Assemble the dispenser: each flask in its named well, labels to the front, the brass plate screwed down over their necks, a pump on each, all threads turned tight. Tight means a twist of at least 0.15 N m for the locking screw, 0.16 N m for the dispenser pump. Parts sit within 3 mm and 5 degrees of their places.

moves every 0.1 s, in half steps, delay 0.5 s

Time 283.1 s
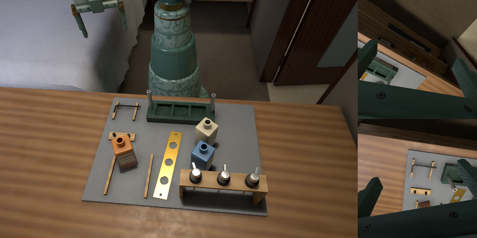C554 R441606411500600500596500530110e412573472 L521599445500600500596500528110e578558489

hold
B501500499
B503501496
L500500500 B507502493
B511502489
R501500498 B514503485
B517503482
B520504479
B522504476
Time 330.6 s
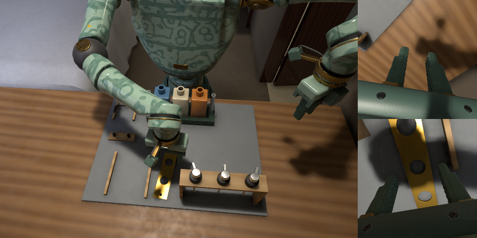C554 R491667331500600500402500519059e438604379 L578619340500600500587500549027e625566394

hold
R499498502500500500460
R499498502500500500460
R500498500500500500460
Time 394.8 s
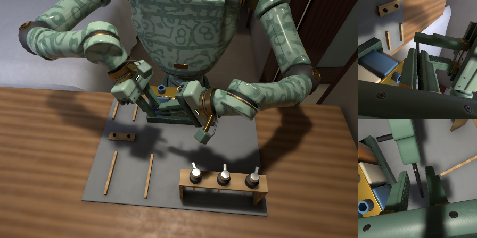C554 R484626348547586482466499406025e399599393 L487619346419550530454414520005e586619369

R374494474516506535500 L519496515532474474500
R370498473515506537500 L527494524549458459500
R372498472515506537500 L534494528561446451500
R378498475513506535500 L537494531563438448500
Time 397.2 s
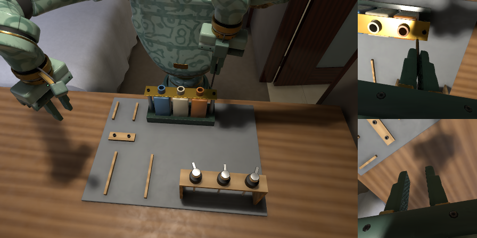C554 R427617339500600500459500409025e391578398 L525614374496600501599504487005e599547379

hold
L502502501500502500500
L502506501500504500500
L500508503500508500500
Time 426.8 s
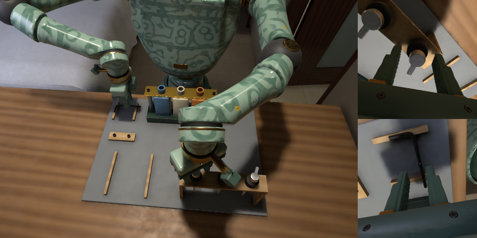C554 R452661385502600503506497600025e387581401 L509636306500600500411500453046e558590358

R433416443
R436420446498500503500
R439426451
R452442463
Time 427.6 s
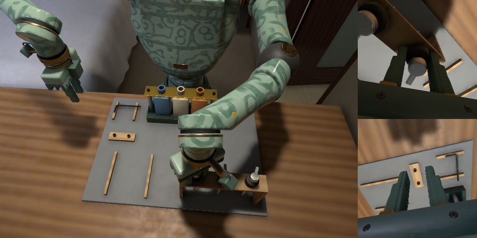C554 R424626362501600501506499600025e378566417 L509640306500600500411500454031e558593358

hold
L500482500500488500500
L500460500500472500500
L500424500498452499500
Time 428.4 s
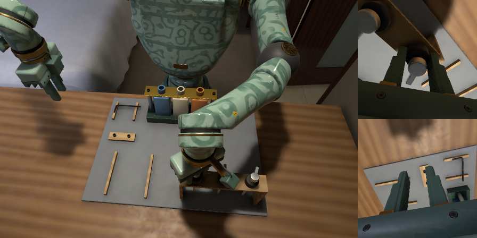C554 R418619357500600500506500600025e379563417 L509638306500600501414500449031e558592358

L477406563500406500500
L469434590500410500500e538422519
L464460609502414501500
L461482619502414501500
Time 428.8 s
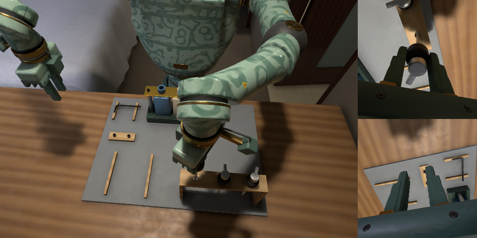C554 R418619357500600500506500600025e379563417 L509616306500600500448500414031e557579358

L460492621502414501500
L457498621502414501500
L457500621503414502500
L457508621503414502500
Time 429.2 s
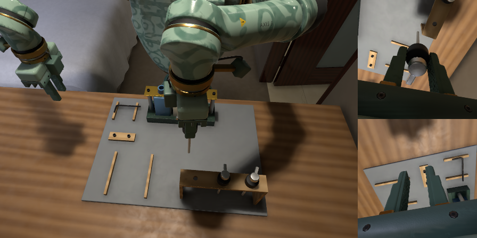C554 R418619357500600500506500600025e379563417 L504599320500600499512499401031e560562362

L459516619502414501500
L461524614502420501500
L465530602502428501500e468468528
L474528576502446501500e473486515
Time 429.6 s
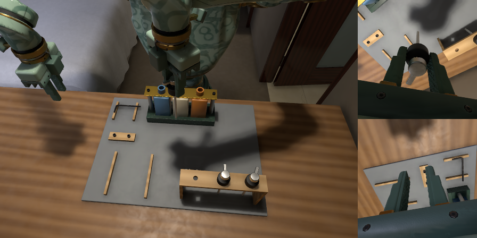C554 R418619357500600500506500600025e379563417 L495598345500600499568499427031e564549368

L484520551502464501500e482498504
L492510527502482501500
hold
hold
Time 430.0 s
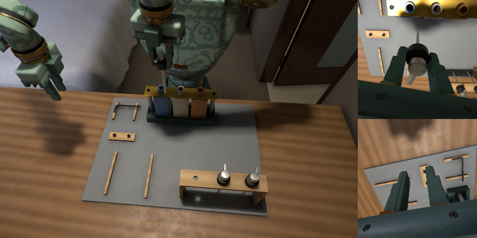C554 R418619357500600500506500600025e379563417 L488602369500600499598499479031e559536377

hold
L499510502
L499522502
L499538502
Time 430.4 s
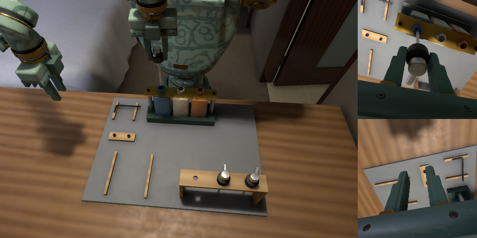C554 R418619357500600500506500600025e379563417 L485605378500600500600500502031e555534379

L500550500
L500564500
L502572501
L502574501
L502566501
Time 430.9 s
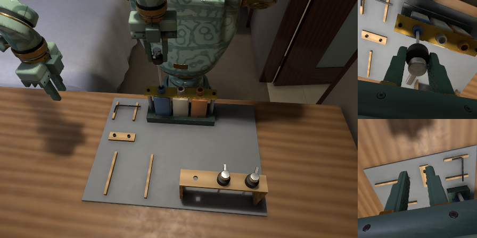C554 R418619357500600500506500600025e379563417 L485608378500600500600500502031e555535378

L502548501
L502530501
hold
L500502500
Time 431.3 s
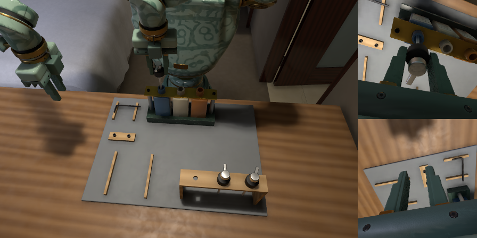C554 R418619357500600500506500600025e379563417 L485619378501600500600499502031e552540374

hold
hold
L502500501
L502502501
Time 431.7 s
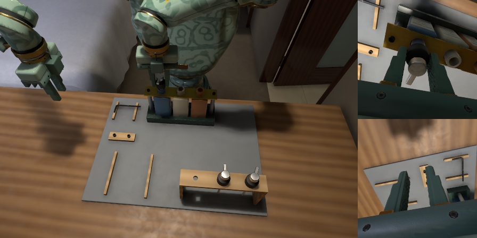C554 R418619357500600500506500600025e379563417 L485632378500600500600500502031e550546371

L502504501
L502508501
L502510501
L500510500
L499508502
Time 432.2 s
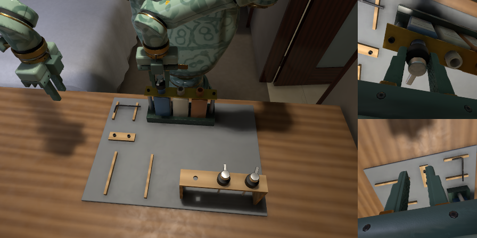C554 R418619357500600500506500600025e379563417 L485632378500600500600500502031e549546371

hold
L500500500
hold
hold
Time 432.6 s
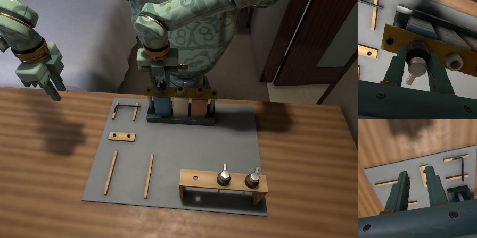C554 R418619357500600500506500600025e379563417 L485634378500600500600500502031e549547370

hold
hold
hold
L502500501500510500500
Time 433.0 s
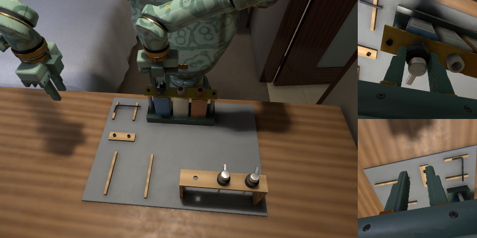C554 R418619357500600500506500600025e379563417 L485635378500600500600500502031e549547370

L500500503499550502500
L499500502500588500500
L500500500500606500500
L500500500500610500500
L502498501500612500500
L500500500500612500500
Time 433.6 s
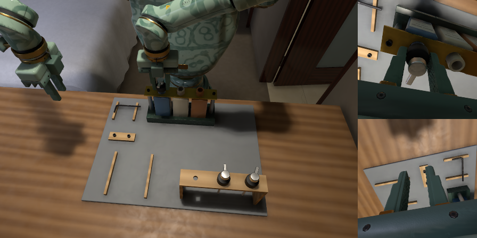C554 R418619357500600500506500600025e379563417 L485635378500600500600500495031e549548370

L500500500500610500500
L502500501497610500500
L502502501497610500500
L501502498498610499500
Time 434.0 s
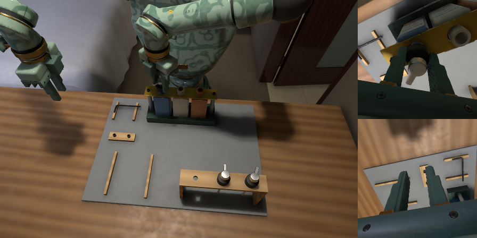C554 R418619357500600500506500600025e379563417 L485635378500600500568500426031e552557364

L501502498500610500500
L501502498499610502500
L501500498499610502500
L501500498499612502500
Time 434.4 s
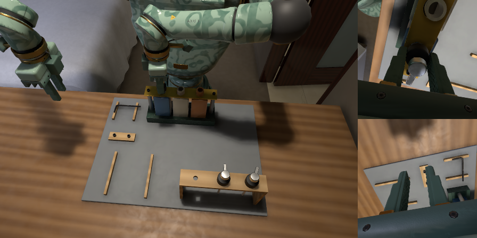C554 R418619357500600500506500600025e379563417 L485635378500600500493500400031e554567361

L501500498499612502500
L501500498499610502500
L500500497499610502500
L500500497499610502500
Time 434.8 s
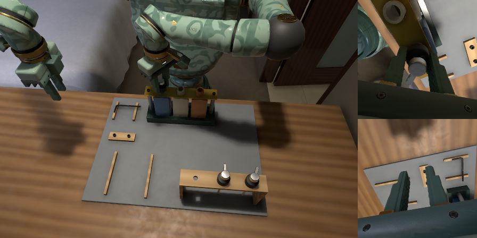C554 R418619357500600500506500600025e379563417 L485635378500600501423501436031e555576359

L500500497499610502500
L500500497499610502500
L498500499499612502500
L498500499499612502500
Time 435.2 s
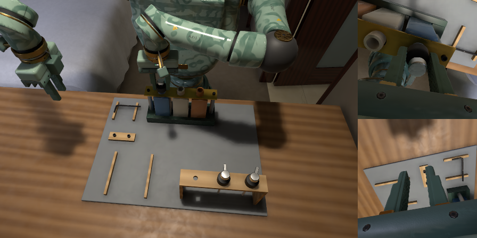C554 R418619357500600500506500600025e379563417 L485635378501600501401501512031e554585358

L498500499499610502500
L498500499499610502500
L500500500500610500500
L500500500500610500500
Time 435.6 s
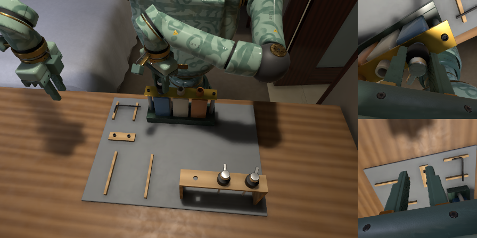C554 R418619357500600500506500600025e379563417 L485635378501600500440500580031e553594359

L500500500500612500500
L500500500502602501500
L499500502500562500500
L499500502500522500500
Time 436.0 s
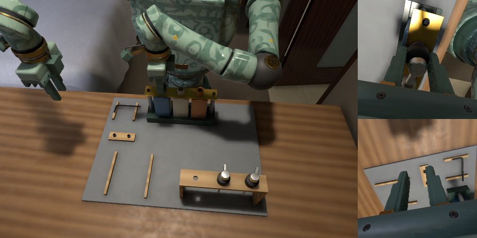C554 R418619357500600500506500600025e379563417 L485635378500600500516500599031e552602360

hold
hold
L500500500500500500516
hold
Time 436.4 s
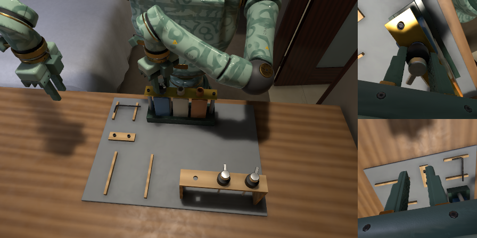C554 R418619357500600500506500600025e379563417 L485635378500600500579500561031e550609362

hold
L500498503
L500494503500498500500
L500480503500494500500
L502466501500486500500e505450486
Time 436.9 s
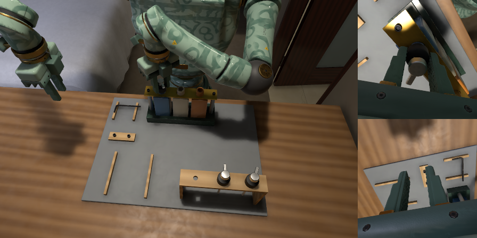C554 R418619357500600500506500600025e379563417 L485635378500600500581500558036e549609362

L500458500499474502500e511428483
L500458500499462502500e511426486
L500460500500448500500e507434490
L500466500502434501500
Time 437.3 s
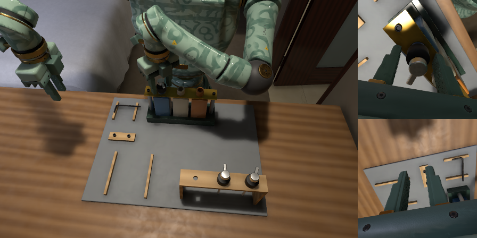C554 R418619357500600500506500600025e379563417 L485635378500600500581500558047e549609362

L500480503502412501500
L502492501500396500500
L500498500500390500500
L500500500502388501500
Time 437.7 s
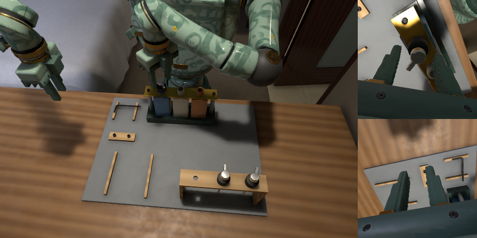C554 R418619357500600500506500600025e379563417 L485627378500600499569501572047e551596359

L500500500502388501500e509454505
L502498501500388500500
L500498503500388500500
L500498503500388500500e501462508
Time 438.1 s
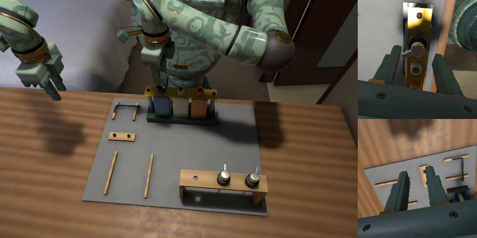C554 R418619357500600500506500600025e379563417 L485623378500600499515500599047e553584358

L500498500500388500500
L500500500500388500500
L500498503500388500500
L500498503502388501500
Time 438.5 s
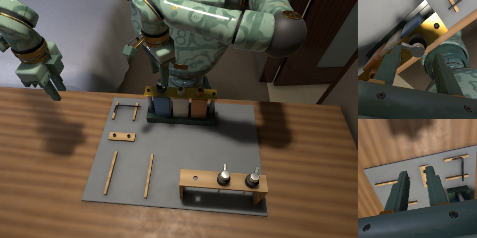C554 R418619357500600500506500600025e379563417 L485623378500600500446500584047e555573359

L502498501502388501500
L502498501500388500500
L500498503500388500500
L499498502500388500500
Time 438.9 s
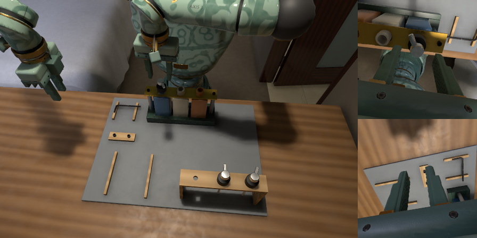C554 R418619357500600500506500600025e379563417 L485623378500600500400500507047e555564362

L500498500500388500500
L500498500500388500500e484446538
L500500503502388501500
L500498503502388501500e486462532
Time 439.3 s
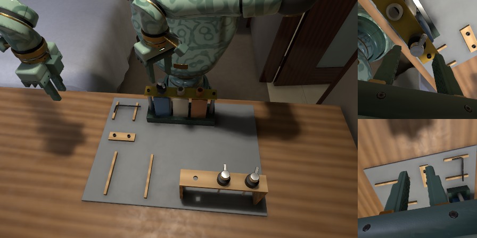C554 R418619357500600500506500600025e379563417 L485623378500600500427500432047e555552366

L502498501500388500500e491478521
L500498500500388500500e498494506
L500500500502388501500e501502498
L500504500502388501500e496498502
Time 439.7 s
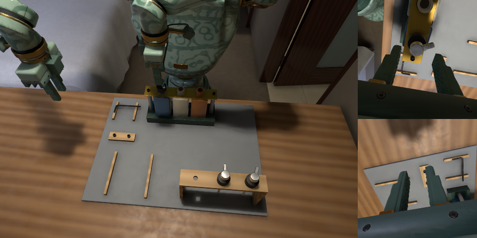C554 R418619357500600500506500600025e379563417 L485623378500600500501500400047e552542373

L502528501500394500500e488504499
L500548503500402500500e480514493
L500552503500416500500e478516493
L502544501500436500500
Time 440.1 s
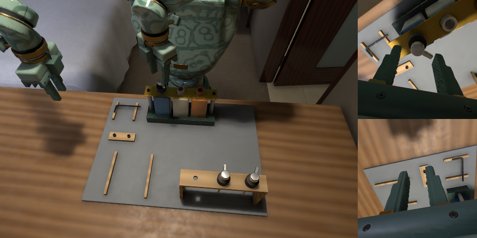C554 R418619357500600500506500600025e379563417 L485623378500600500574500433047e550536378

L502528501500464500500
L499514502500488500460
L499506502500498500460
L502502501500500500462
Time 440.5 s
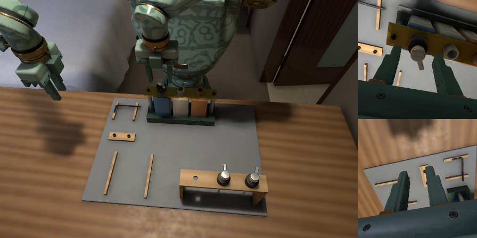C554 R418619357500600500506500600025e379563417 L485628378500600500600500504047e548537377

hold
hold
hold
L500500500500512500500
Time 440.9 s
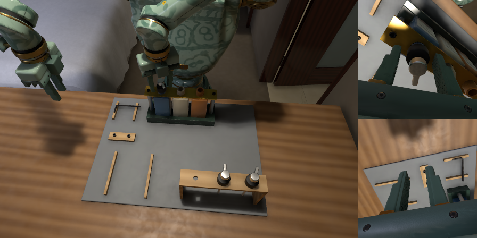C554 R418619357500600500506500600025e379563417 L485635378500600500594500534038e544539377

L500500500500550500500
L500500500500588500500
L500500500500606500500
L500500500500610500500
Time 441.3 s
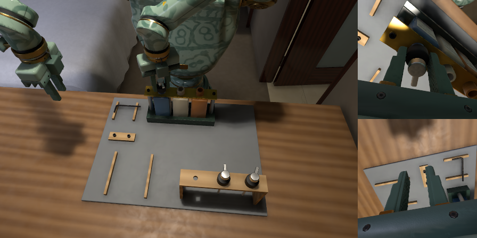C554 R418619357500600500506500600025e379563417 L485635378500600500594500534031e544539377

L500500500499610502500
L500500500499610502500
L500498500500610500500
L500500500500608500500
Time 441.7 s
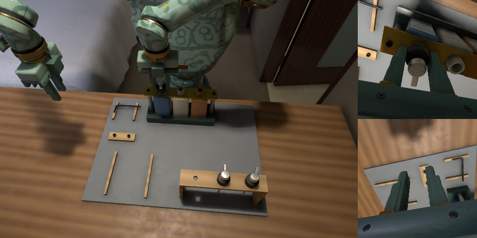C554 R418619357500600500506500600025e379563417 L485635378500600500600500492031e546543373

L500500500499608502500
L500500500499608502500
L500500500500610500500
L500500500498610499500
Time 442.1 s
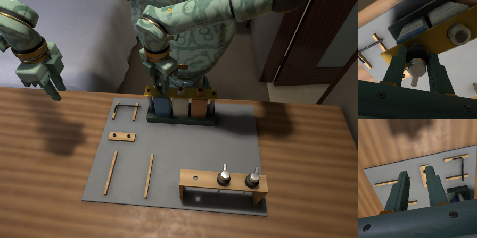C554 R418619357500600500506500600025e379563417 L485635378500600500563500422031e551553366

L500500500497610500500
L500502500499608502500
L500502500499608502500
L500500500500608500500
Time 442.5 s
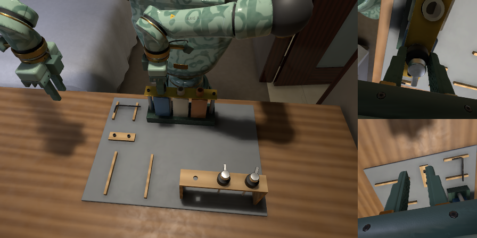C554 R418619357500600500506500600025e379563417 L485635378500600501489501401031e553563362

L500500500500610500500
L500500500499610502500
L500500500499610502500
L500500500499608502500
